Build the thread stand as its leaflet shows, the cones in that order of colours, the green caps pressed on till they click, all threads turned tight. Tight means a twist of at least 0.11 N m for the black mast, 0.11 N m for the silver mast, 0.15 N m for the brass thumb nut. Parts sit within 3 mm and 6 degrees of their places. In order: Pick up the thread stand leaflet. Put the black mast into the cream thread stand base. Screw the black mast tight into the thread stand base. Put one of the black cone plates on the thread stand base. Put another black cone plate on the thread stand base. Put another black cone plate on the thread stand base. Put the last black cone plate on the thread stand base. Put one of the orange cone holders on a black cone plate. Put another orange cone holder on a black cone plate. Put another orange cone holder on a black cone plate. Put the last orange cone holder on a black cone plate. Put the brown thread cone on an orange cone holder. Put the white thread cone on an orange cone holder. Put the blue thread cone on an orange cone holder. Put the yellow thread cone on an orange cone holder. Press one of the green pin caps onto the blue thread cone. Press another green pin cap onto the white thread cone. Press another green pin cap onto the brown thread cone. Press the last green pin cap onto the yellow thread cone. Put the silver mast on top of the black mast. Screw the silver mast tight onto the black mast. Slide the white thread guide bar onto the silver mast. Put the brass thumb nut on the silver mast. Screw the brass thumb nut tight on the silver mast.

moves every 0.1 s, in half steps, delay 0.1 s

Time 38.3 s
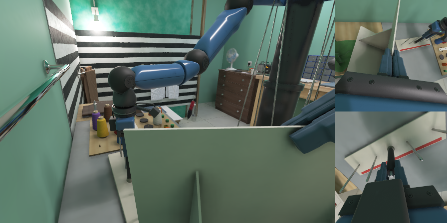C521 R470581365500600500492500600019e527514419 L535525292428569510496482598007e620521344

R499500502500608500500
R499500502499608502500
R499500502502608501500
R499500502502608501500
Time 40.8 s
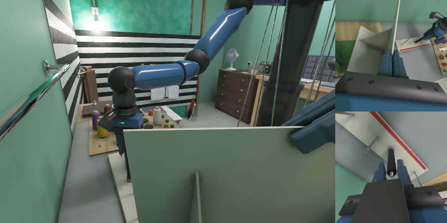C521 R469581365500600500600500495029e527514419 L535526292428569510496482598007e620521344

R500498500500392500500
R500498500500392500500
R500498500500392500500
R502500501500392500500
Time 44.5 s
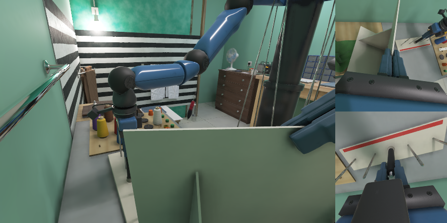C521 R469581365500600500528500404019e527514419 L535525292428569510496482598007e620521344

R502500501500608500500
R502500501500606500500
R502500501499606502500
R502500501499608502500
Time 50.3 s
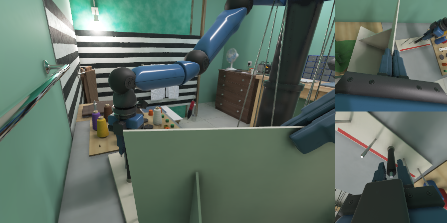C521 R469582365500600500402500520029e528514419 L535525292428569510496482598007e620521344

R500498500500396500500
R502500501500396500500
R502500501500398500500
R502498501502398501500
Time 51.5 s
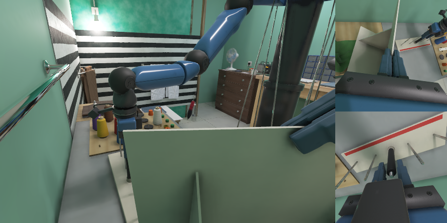C521 R469582365499600500530500405029e528514419 L535525292428569510496482598007e620521344

R500498500500502500471
hold
hold
hold
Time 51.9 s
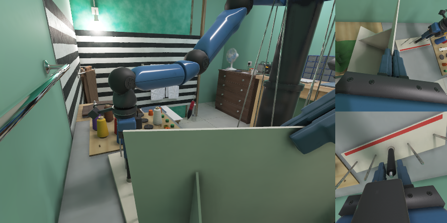C521 R469582365500600500529500404022e527514419 L535525292428569510496482598007e620521344

R502498501500506500500
R502498501500546500500
R502498501500588500500
R502498501500604500500
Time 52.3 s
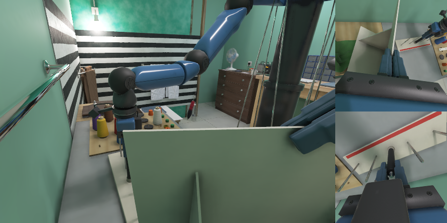C521 R469582365500600500514500401019e528514419 L535526292428569510496482598007e620521344

R502500501500606500500
R502500501499608502500
R502500501499606502500
R500500500500606500500
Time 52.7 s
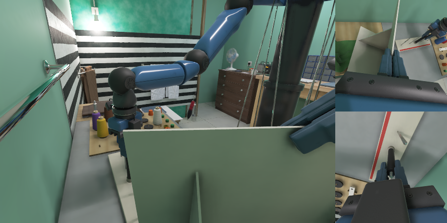C521 R469582365500600500438500422019e527514419 L535525292428569510496482598007e620521344

R500500500500608500500
R500500500499608502500
R500500500499606502500
R500500500499608502500
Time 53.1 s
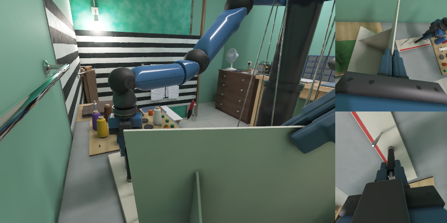C521 R469582365500600500400500493019e527514419 L536525292428569510496482598007e621521344

R500500500499608502500
R500500500499608502500
R500500500499606502500
R500500500499606502500
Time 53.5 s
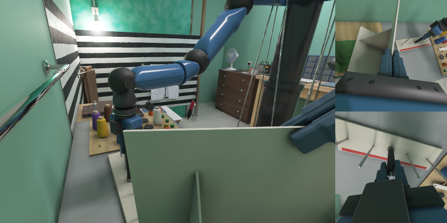C521 R470582365500600500428500569019e527514419 L535525292428569510496482598007e620521344

R500500500500608503500
R500500500500608503500
R499500502499608502500
R499500502500606500500
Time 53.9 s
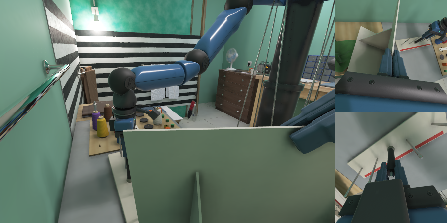C521 R470582365500600500503500600019e527514419 L535525292428569510496482598007e620521344

R500500500502606501500
R500500500500608503500
R499500502500608500500
R499500502500608500500
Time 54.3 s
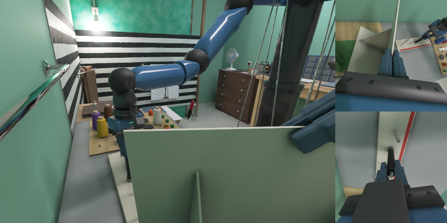C521 R469582365500600500575500566019e527514419 L535525292428569510496482598007e620521344

R502500501500600503500
R502500501500562500500
R500500500500524500500
hold
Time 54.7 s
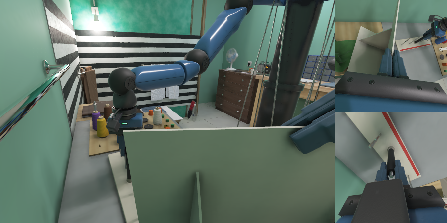C521 R469582365500600500600500505019e527514419 L535526292428569510496482598007e620521344

hold
hold
hold
R500500503500520500500
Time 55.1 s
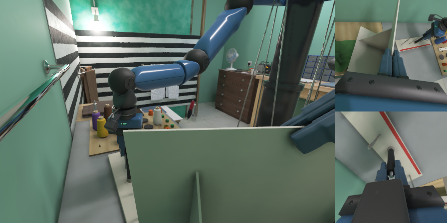C521 R469582365500600501600500503019e527514419 L535525292428569510496482598007e620521344

R500500503500536500500
R502500501499526502500
hold
hold
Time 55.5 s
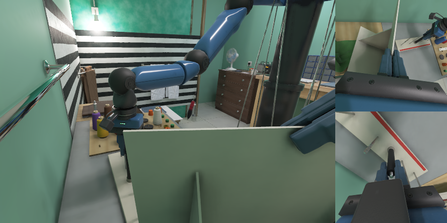C521 R469582365500600500599500487019e527514419 L535525292428569510496482598007e620521344

R500500500500502500510
hold
hold
hold
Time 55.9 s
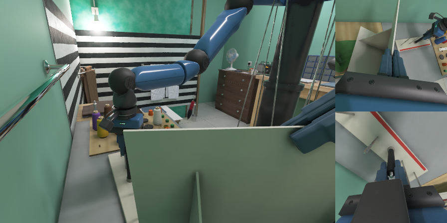C521 R469582365500600500599500486021e527514419 L535525292428569510496482598007e620521344

hold
hold
hold
hold
R500460503500500500535
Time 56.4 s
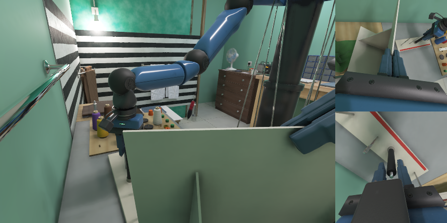C521 R469582365500600500599500486029e527514419 L535525292428569510496482598007e620521344

R501428511500496500500
R498442547506482499500
R496470587511468499500
R494486609513460500500
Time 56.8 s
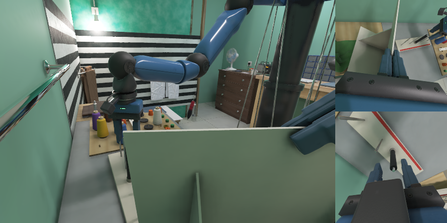C521 R469571372499600503600501495053e528517422 L535526292428569510496482598007e620521344

R492494615514456501500
R494498616514456501500
R493498613514456501500
R492496615516456503500
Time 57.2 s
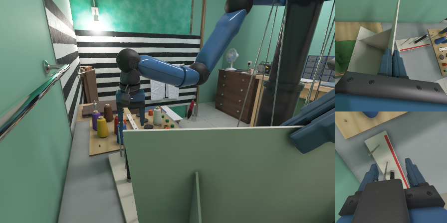C521 R467570397496599512596501528064e533527434 L535525292428569510496482598007e620521344

R492496615515458504500
R491496613513458506500
R491496613514456509500
R490500611512456510500
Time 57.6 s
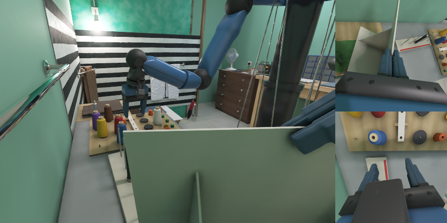C521 R465569421486597518582501558064e539535445 L535526292428569510496482598007e621521344

R490506611511456509500
R489514609511456509500
R488520606510456510500
R489526602508456512500
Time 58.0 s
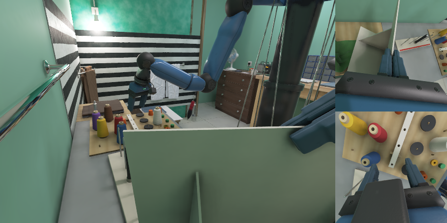C521 R462571445473594518557501582064e549541457 L535525292428569510496482598007e620521344

R491532601507458513500
R491534601507458513500
R490536598507456513500
R490536598504456514500
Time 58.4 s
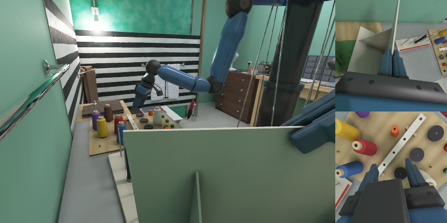C521 R460578468459590512527500596064e560545465 L535525292428569510496482598007e621521344

R490536598501458514500
R492536596501458514500
R493536595501456514500
R493534592499458514500
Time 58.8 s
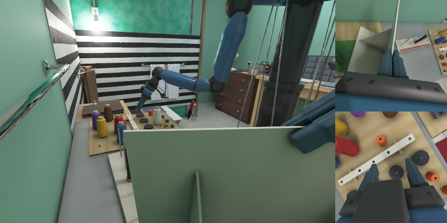C521 R457587489448585497494500600064e565546470 L535525292428569510496482598007e621521344

R492532586498462512500
R493526572500468510500
R497520557498474509500
R498514540499480504500
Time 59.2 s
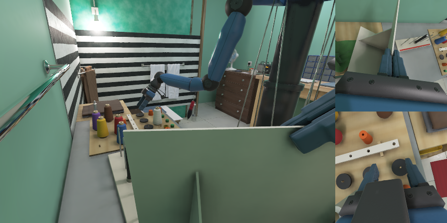C521 R456593507444580480467500594064e559544478 L535525292428569510496482598007e621521344

R499508527500488503500
R501504514500494503500
hold
R500500500
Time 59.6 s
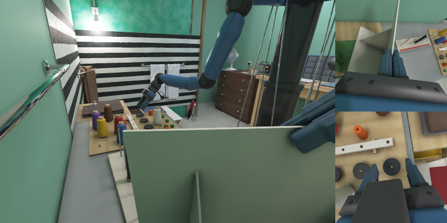C521 R456595512443579475459500591064e555543483 L535525292428569510496482598007e620521344

hold
R500504500
R497522497
R495542493
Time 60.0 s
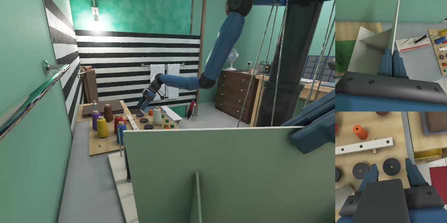C521 R455596512444579475459499591064e555543483 L535525292428569510496482598007e620521344

R493548492
R492540494
R494522498
hold
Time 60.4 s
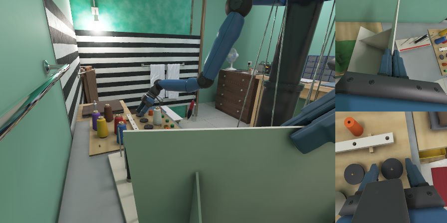C521 R454606510444579475459500591064e553542483 L535525292428569510496482598007e620521344

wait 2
R500500500500500500460
R500500500500500500460
R500498500500500500460
hold
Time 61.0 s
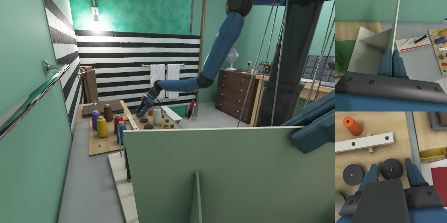C521 R453606510444579475459499591064e553542484 L535525292428569510496482598007e620521344

R502500501500500500460
R502500501500500500490
R502500501500500500490
R500500500500500500490
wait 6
R499500502
hold
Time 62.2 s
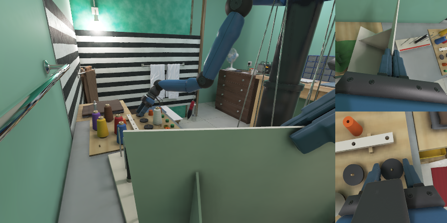C521 R453606510444579475459499591053e553542484 L535525292428569510496482598007e620521344

hold
hold
R500478500
R499456494
R499452466
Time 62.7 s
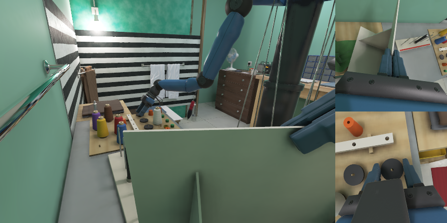C521 R453604510444579475459499591053e553542483 L535525292428569510496482598007e620521344

R500460433
R501466413
R502468406
R501470403
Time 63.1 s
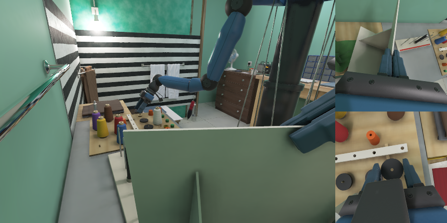C521 R453595498444579476459499591053e558544477 L535525292428569510496482598007e620521344

R501472403
R500472405
R500472405
R501470403
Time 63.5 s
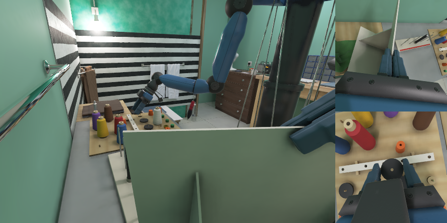C521 R453588476444579476459499591053e564546471 L535525292428569510496482598007e620521344

R501470403
R500470405
R502472406
R502472406
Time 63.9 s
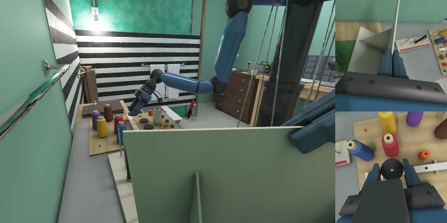C521 R454582454444579476459499591053e566546467 L535525292428569510496482598007e620521344

R500470405
R500470405
R500470405
R500472405
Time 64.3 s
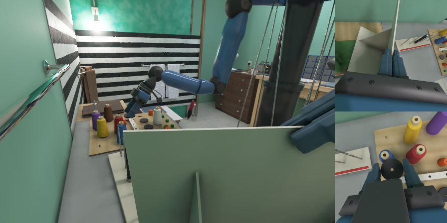C521 R454576432444579476459499591053e563546464 L535525292428569510496482598007e620521344

R498474403
R496480409498500499500
R494484418
R493490430
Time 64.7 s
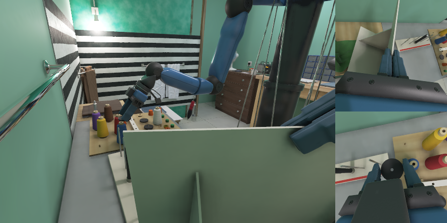C521 R453570411444579475459499591053e557544457 L535525292428569510496482598007e620521344

R491498444
R490502461
R493502477
R498500490
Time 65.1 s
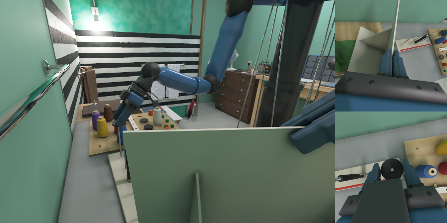C521 R451570398444579475459500591053e551541452 L535526292428569510496482598007e620521344

hold
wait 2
R500500500
hold
hold
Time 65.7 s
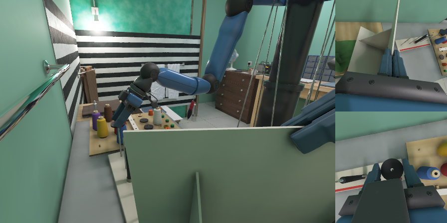C521 R451570396444579475459500591053e551541451 L535525292428569510496482598007e620521344

hold
hold
hold
R503498503
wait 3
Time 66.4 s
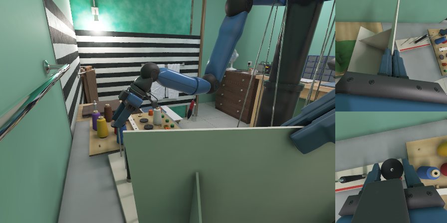C521 R451570397444579475459500591053e551541451 L535525292428569510496482598007e620521344

R502502501
R502508501
R502512501
R502516501
R500518500
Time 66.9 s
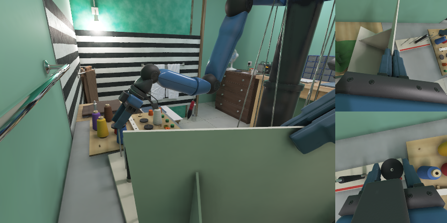C521 R451572397444579475459500591053e551541451 L535525292428569510496482598007e620521344

R500518500
R502528501
R500540503
R499560502
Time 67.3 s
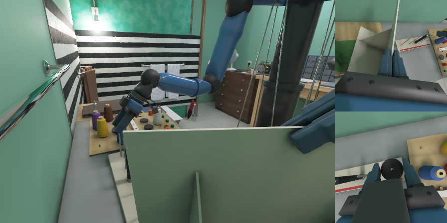C521 R451577397444579475459500591053e552542452 L535525292428569510496482598007e620521344

R500578500
R502586501
R502582501
R500560500
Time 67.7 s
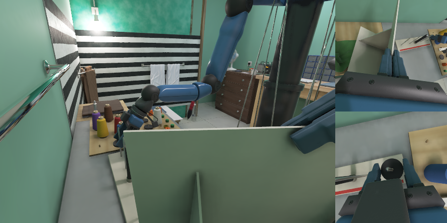C521 R451593397444579475459500591053e553542452 L536525292428569510496482598007e620521344

R500538500
R502526501
R502520501
R502510501
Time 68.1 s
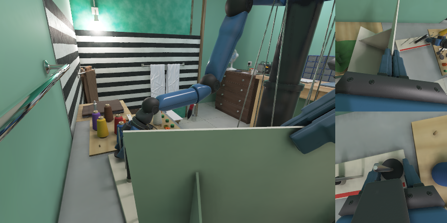C521 R451604397444579475459500591053e551541451 L535525292428569510496482598007e620521344

hold
hold
R502498501500500500511
hold
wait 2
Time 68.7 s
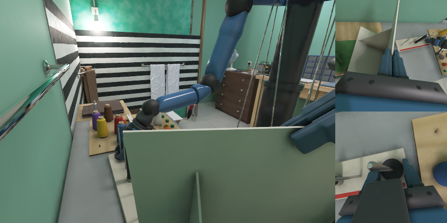C521 R451605397444579475459500591053e551541451 L535525292428569510496482598007e620521344

hold
hold
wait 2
R518472509
R538446520
